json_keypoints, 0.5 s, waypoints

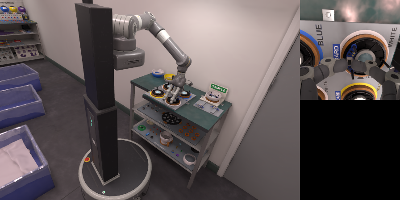R 459 -109 44, -4 -1 -100, -98 -19 4, 5, tips 0 -16 158, 30 110 168, 0 12 160, -30 113 166. Base. Camera -406 -824 674, 55 65 -53, 79 -60 9
{"arm": {"points": [464.1, -107.1, 163.7, 471.5, -106.5, 43.3, 447.2, -111.1, 44.3], "thumb": [0.0, -15.9, 157.8], "index": [30.3, 110.5, 167.7], "middle": [0.0, 12.1, 160.3], "ring": [-30.3, 113.4, 166.5]}, "base": [0.0, 0.0, 0.000]}

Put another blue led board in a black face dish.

{"arm": {"points": [464.6, -107.9, 168.1, 475.7, -106.7, 47.5, 444.1, -112.4, 48.8], "thumb": [0.0, -20.4, 157.8], "index": [30.3, 112.3, 166.3], "middle": [0.0, 17.0, 160.3], "ring": [-30.3, 114.9, 166.0]}, "base": [0.1, 0.0, 0.000]}
